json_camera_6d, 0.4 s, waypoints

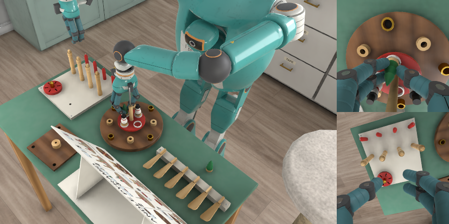R -332 -270 1199, -5 67 75, 56 63 -53, 30, tips 0 -24 146, 12 23 147, -12 23 146. L -153 -14 1222, -7 75 66, 82 -34 47, 9, tips 0 13 145, 12 -13 146, -12 -13 146. Base. Camera 976, 4 -66 -75
{"right": {"position": [-0.332, -0.270, 1.199], "rotation": [0.825, -0.394, 0.405, 0.563, 0.635, -0.530], "gripper": 0.030, "thumb": [0.000, -0.024, 0.146], "index": [0.012, 0.023, 0.147], "middle": [-0.012, 0.023, 0.146]}, "left": {"position": [-0.153, -0.014, 1.222], "rotation": [-0.572, -0.575, 0.584, 0.817, -0.338, 0.468], "gripper": 0.009, "thumb": [0.000, 0.013, 0.145], "index": [0.012, -0.013, 0.146], "middle": [-0.012, -0.013, 0.146]}, "base": [0.000, 0.000, 0.000]}

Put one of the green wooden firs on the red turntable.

{"right": {"position": [-0.332, -0.270, 1.199], "rotation": [0.825, -0.394, 0.404, 0.563, 0.635, -0.530], "gripper": 0.030, "thumb": [0.000, -0.023, 0.146], "index": [0.012, 0.023, 0.147], "middle": [-0.012, 0.023, 0.146]}, "left": {"position": [-0.153, -0.013, 1.223], "rotation": [-0.572, -0.568, 0.592, 0.817, -0.336, 0.468], "gripper": 0.016, "thumb": [0.000, 0.017, 0.145], "index": [0.012, -0.017, 0.146], "middle": [-0.012, -0.017, 0.146]}, "base": [0.000, 0.000, 0.000]}
